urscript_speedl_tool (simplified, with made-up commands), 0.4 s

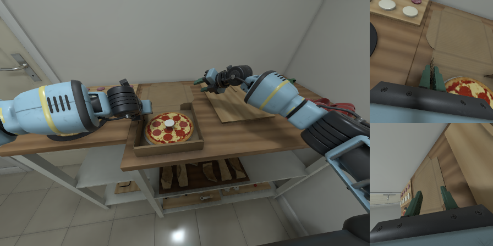R 75 291 581, -61 51 60, 69 72 9, 46. L -188 339 432, -10 71 70, 99 -1 15, 8. Base. Camera 374, 0 68 73, 100 0 0

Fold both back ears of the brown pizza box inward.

right: speedl(in_tool([0.001, 0.002, 0.002, 0.00, 0.00, 0.00]), a=5)
right: rq_move(149)
left: speedl(in_tool([0.012, 0.000, -0.012, -0.04, 0.03, -0.04]), a=5)
left: rq_move(254)
set_base([0.000, 0.000, 0.000])
